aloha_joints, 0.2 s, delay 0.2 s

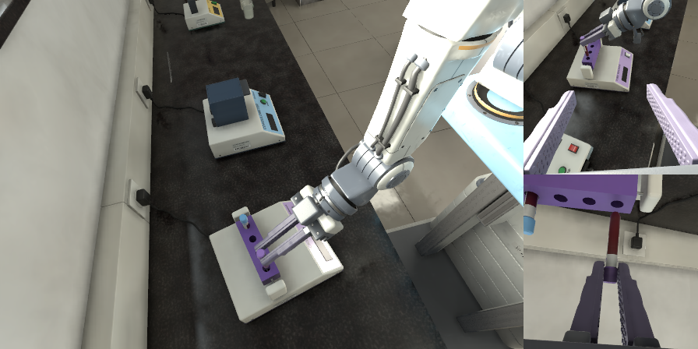R joints -16 41 134 4 -53 -1, 773 -56 1022, 83 18 -53, -22 98 -1, 14. L joints 47 6 134 53 77 38, 559 207 1199, 35 -75 -55, -91 -42 0, 80. Torso joints 812. Camera 756 95 1485, -3 -56 -83, -97 22 -12
[0.813, 0.100, 2.346, 0.918, 1.340, 0.662, 1.00, -0.283, 0.710, 2.341, 0.073, -0.925, -0.014, 0.18, 0.812]

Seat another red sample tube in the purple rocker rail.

[0.813, 0.100, 2.346, 0.918, 1.340, 0.662, 1.00, -0.283, 0.783, 2.321, 0.068, -0.983, -0.005, 0.00, 0.812]
